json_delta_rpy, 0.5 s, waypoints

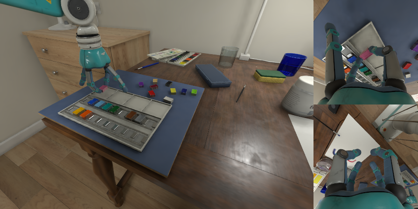R 336 -270 209, 0 1 -100, 0 100 1, 34, tips 0 -24 123, 24 0 123, 0 24 123, -24 0 123. L 411 392 46, 0 0 -100, 98 22 0, 24, tips 0 19 122, 82 0 119, 0 -18 123, -84 0 118. Base. Head 29 37. Camera 153 42 267, 70 39 -60, 48 -88 0

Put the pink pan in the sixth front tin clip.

{"right": {"position": {"x": 0.0, "y": -0.1, "z": 0.0}, "thumb": {"thumb_x": 0.0, "thumb_y": -0.2, "thumb_z": -0.4}, "index": {"index_x": 0.3, "index_y": 0.0, "index_z": 0.3}, "middle": {"middle_x": 0.0, "middle_y": 0.3, "middle_z": 0.3}, "ring": {"ring_x": -0.3, "ring_y": 0.0, "ring_z": 0.3}}, "left": {"position": {"x": -79.1, "y": -96.5, "z": -1.7}, "rotation": {"roll": -0.3, "pitch": 0.3, "yaw": -7.6}, "grip": 0.08, "thumb": {"thumb_x": 0.0, "thumb_y": -8.2, "thumb_z": -3.5}, "index": {"index_x": 2.7, "index_y": 0.0, "index_z": -2.1}, "middle": {"middle_x": 0.0, "middle_y": 12.7, "middle_z": -5.7}, "ring": {"ring_x": 8.3, "ring_y": 0.0, "ring_z": 4.5}}, "base": {"forward": -0.2, "left": 0.0, "turn_left": 0.0}, "head": {"pan": 0.2, "tilt": -0.1}}
